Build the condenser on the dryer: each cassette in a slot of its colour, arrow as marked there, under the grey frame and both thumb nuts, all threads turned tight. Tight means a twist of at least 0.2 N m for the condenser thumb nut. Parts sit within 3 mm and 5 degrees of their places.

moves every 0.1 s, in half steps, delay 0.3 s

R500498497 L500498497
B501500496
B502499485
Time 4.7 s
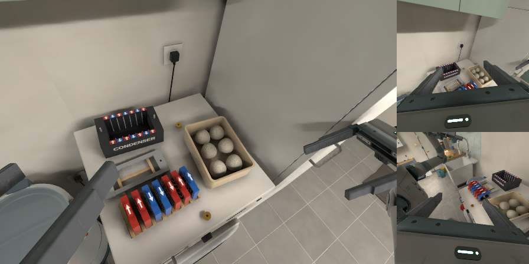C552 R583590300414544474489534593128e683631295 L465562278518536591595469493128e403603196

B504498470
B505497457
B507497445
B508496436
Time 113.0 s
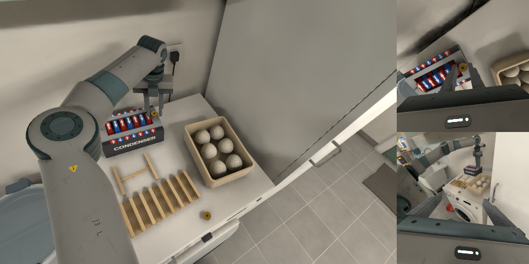C552 R639590286412544519536534587128e724631233 L477649381500600500598500522034e452580299

L497498497500348500500
L498498496500350500500
L498498496500350500500e506492502
L498498496500350500500
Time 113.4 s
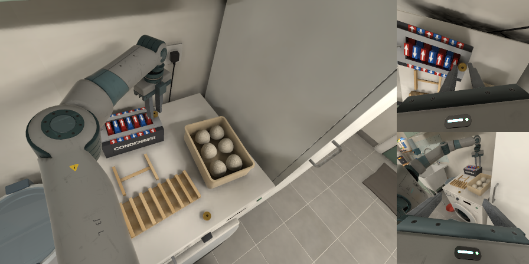C552 R639590286412544519536535587128e724631233 L477649381500600500542500591034e452579299

L498498499500348500500
L500498497500348500500e511488506
L500498497500348500500
L498498496500350500500
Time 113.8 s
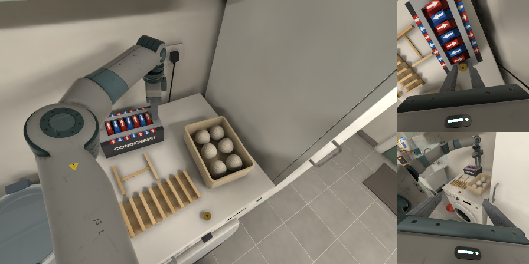C552 R639590286412544519536534587128e724631233 L477649381500600500471500596034e452577299

L500498497500350500500e511492506
L497498497500350500500
L498496499500348500500
L497498497500348500500e512490507
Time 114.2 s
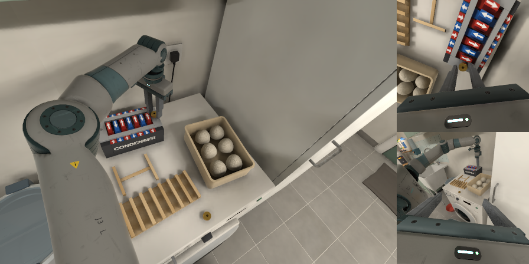C552 R639590286412544519536534587128e724631233 L477649380500600500406500534034e452575299

L500498497500348500500
L500498497500350500500
L500498497500350500500e512490504
L498498499500350500500
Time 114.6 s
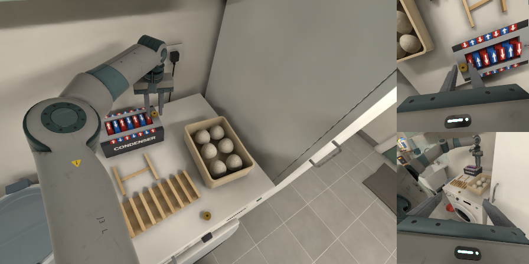C552 R639590286412544519536534587128e724631233 L477649381500600500412500453034e453573299

L497498497500348500500e512486502
L498498496500348500500
L498498496500348500500
L500498497500352500500e513490506
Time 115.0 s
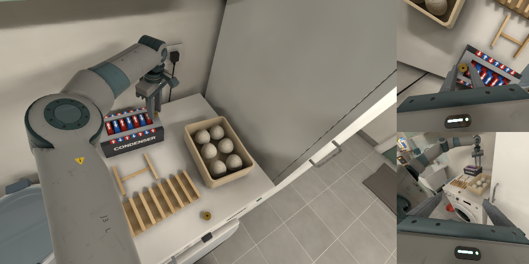C552 R639590286412544519536534587128e724631233 L477649381500600500475500403034e454571299

L498498499500372500500
L498498499500398500500
L498498496500434500500
hold
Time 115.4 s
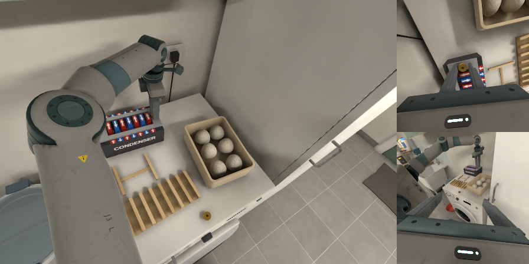C552 R639590286412544519536534587128e724631233 L477649381500600500546499411034e455570299

hold
L498498499500496500478
hold
hold
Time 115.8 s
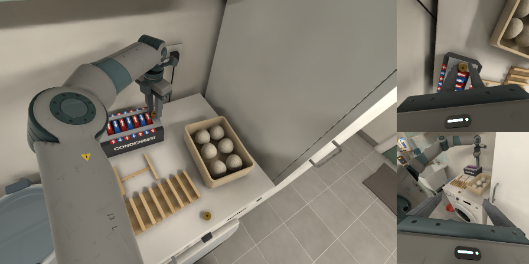C552 R639590286412544519536534587128e724631233 L477649381500600499580499440034e456569299

hold
L500498497503504500500
L500498497501524498500e503500503
L500498497501552498500
L498498499500588500500
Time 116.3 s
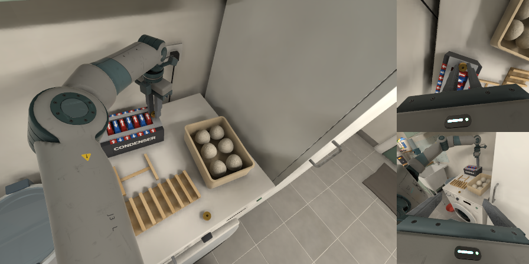C552 R639590286412544519536534587128e724631233 L477648381500600499581499442025e456569299

L498498499501618498500
L498498499501636498500e499518504
L498498499501646498500
L498498499501650498500
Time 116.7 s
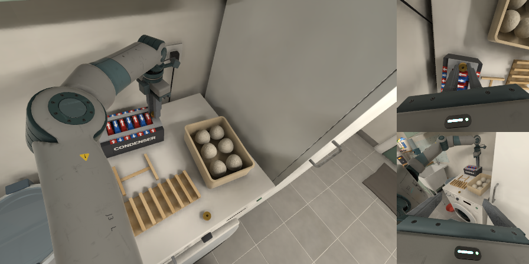C552 R639590286412544519536534587128e724631233 L477649381500600500566500425025e455569299

L498498499501650498500e500514503
L498498499501650498500
L498498499501650498500
L498498499503652500500e499514504
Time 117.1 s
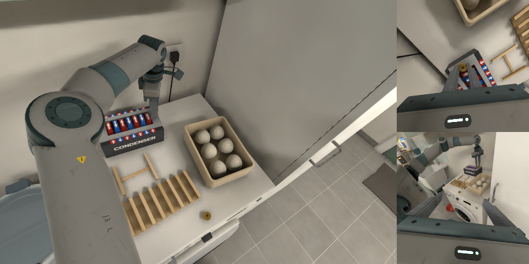C552 R639590286412544519536534587128e724631233 L477649381500600500495500400025e454571299

L500498497501652498500
L500498497501652498500
L500498497501650498500e502514507
L500498497501650498500
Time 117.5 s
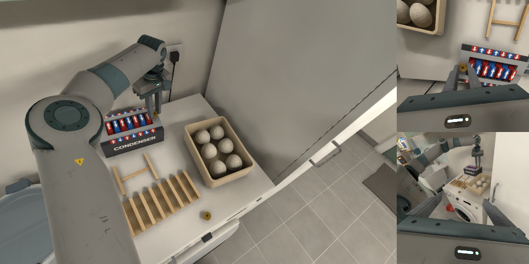C552 R639590286412544519536534587128e724631233 L477649381500600500417500445025e453574299

L500498497501650498500
L500498497501652498500e502512504
L498498499500652500500
L498498499500652500500
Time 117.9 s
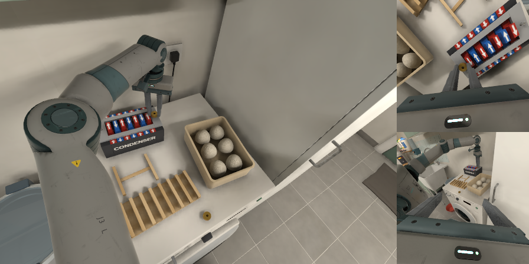C552 R639590287412544519536534587128e724631233 L477649381500600500403500524025e452576299

L498498499500652500500e506510505
L498498499501650498500
L498498499501650498500
L498498499500650500500e505512504
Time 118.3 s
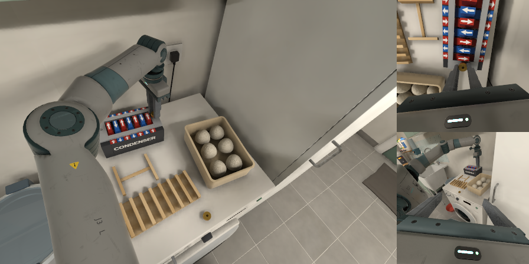C552 R639590286412544519536534587128e724631233 L477649381500600500444500583025e452577299

L498498499500652500500
L498498499500652500500e508508506
L498498499500652500500
L498498499501652498500
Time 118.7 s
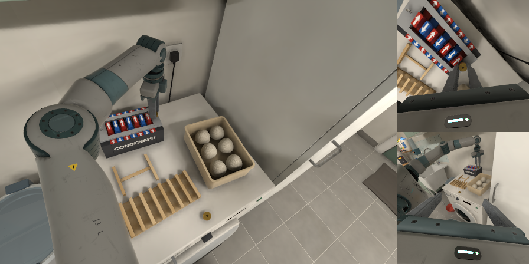C552 R639590286412544519536534587128e724631233 L477649380500600500523500597025e452578299

L498498499501648498500e503508503
L498498499501628498500
L498498499501604498500
L498498499501566498500
